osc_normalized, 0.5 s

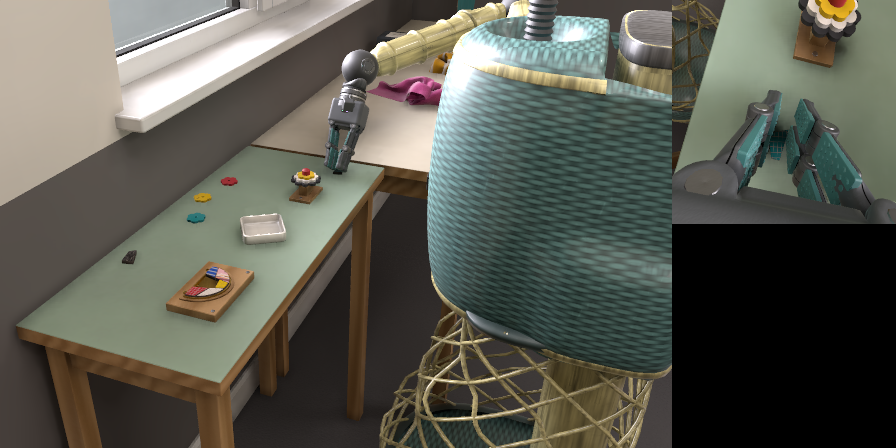R 481 -260 35, 4 54 -84, 100 -7 0, 17. Camera -25 1136 680, 30 -82 -48, -94 -35 2

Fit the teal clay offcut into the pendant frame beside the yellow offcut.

[-0.001, 0.003, 0.097, 0.000, 0.000, 0.000, 0.13]
